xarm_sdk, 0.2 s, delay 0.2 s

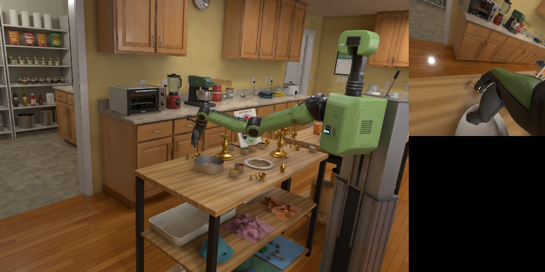R 542 -621 135, 13 9 -99, -18 -98 -11, 58, tips 15 10 125, 24 83 125, 7 83 125, -10 40 66. Base. Camera 992 991 640, -29 -92 -26, -96 29 5
arm.set_servo_cartesian([541.8, -621.3, 134.6, -173.8, -6.2, -11.2])
arm.set_gripper_position(511)
arm.move_thumb(15.1, 10.5, 124.7)
arm.move_index(23.5, 83.2, 125.5)
arm.move_middle(6.6, 83.2, 125.0)
arm.move_ring(-10.1, 40.1, 66.3)
base.move(0.0, 0.0, 0.0)

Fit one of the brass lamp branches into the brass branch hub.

arm.set_servo_cartesian([484.1, -681.4, 88.5, -179.1, -11.6, -25.0])
arm.set_gripper_position(512)
arm.move_thumb(15.0, 10.0, 124.7)
arm.move_index(23.5, 83.4, 125.5)
arm.move_middle(6.6, 82.9, 124.9)
arm.move_ring(-10.1, 39.9, 65.6)
base.move(0.1, 0.0, 0.0)
